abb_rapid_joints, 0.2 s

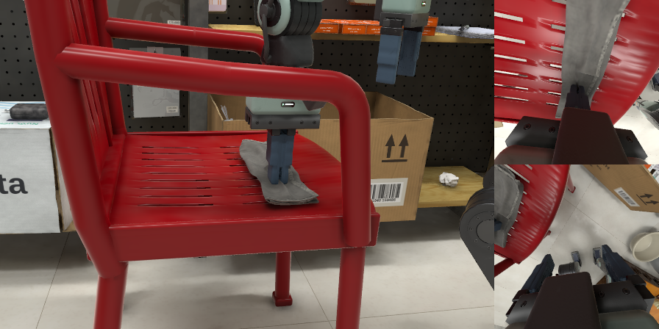R joints -51 44 -31 94 -5 43 29, 362 32 542, 0 0 -100, 0 -100 0, 94. L joints 15 48 10 79 -38 42 -31, 440 267 412, 0 0 -100, -71 -70 0, 2. Torso joints 34. Camera 123 821 660, 52 -78 -35, -82 -57 4
T_ROB_R: MoveAbsJ [-51.3,43.8,-31.1,94.4,-4.6,42.8,29.2], vmax, fine, tool0;
T_ROB_R: g_MoveTo 94.0;
T_ROB_L: MoveAbsJ [15.1,47.9,9.9,78.8,-38.0,41.9,-31.1], vmax, fine, tool0;
T_ROB_L: g_MoveTo 2.2;
Set_torso [34.1];

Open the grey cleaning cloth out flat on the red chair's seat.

T_ROB_L: MoveAbsJ [15.1,46.7,10.5,78.2,-37.3,43.7,-31.9], vmax, fine, tool0;
T_ROB_L: g_MoveTo 3.6;
